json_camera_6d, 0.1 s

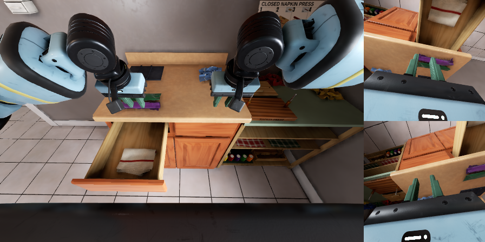R 134 -61 410, 0 37 93, -100 -1 0, 29. L -154 -59 410, 2 36 93, -100 -3 3, 29. Base. Head 0 49. Camera 1375, 0 -66 -75
{"right": {"position": [0.134, -0.061, 0.410], "rotation": [-0.008, 0.930, -0.366, -1.000, -0.009, -0.001], "gripper": 0.029}, "left": {"position": [-0.154, -0.059, 0.410], "rotation": [-0.038, 0.932, -0.362, -0.999, -0.028, 0.031], "gripper": 0.029}, "base": [0.000, 0.000, 0.000], "head": [0.001, 0.848]}

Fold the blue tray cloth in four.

{"right": {"position": [0.134, -0.061, 0.410], "rotation": [-0.008, 0.930, -0.366, -1.000, -0.008, -0.001], "gripper": 0.029}, "left": {"position": [-0.154, -0.059, 0.410], "rotation": [-0.038, 0.932, -0.362, -0.999, -0.028, 0.031], "gripper": 0.029}, "base": [0.003, -0.033, -0.002], "head": [0.003, 0.848]}
